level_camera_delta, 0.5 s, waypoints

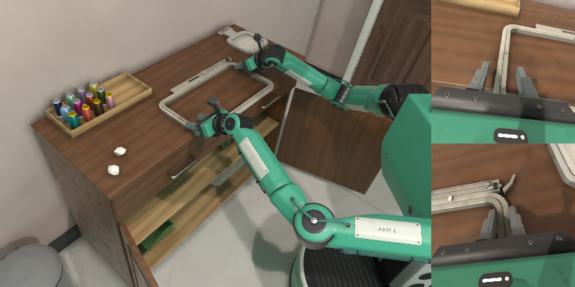R 157 835 1322, -59 60 54, 66 -1 75, 23. L -25 803 897, -67 47 58, 66 1 75, 48. Camera 1652, 4 71 70, 100 -6 0

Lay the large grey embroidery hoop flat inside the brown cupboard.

R500500500500500500477 L501538503
